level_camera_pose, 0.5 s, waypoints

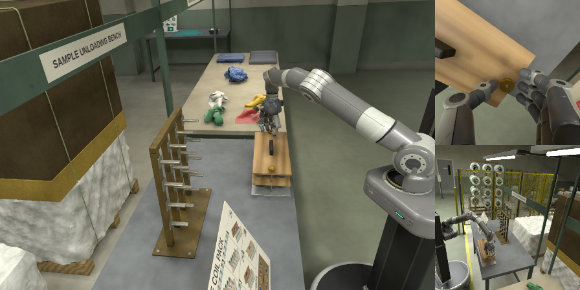R 243 745 1436, 0 100 0, -37 0 93, 42, tips 0 -34 176, 30 32 178, 0 32 178, -30 31 178. Base. Camera 902, -3 50 87, 100 5 0
R561686609500600500463500593042t500500500i500500500m500500500r500500500 B500500500

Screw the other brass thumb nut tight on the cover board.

R561687607498600506467493594012t500516500i500485500m500495500r500485500
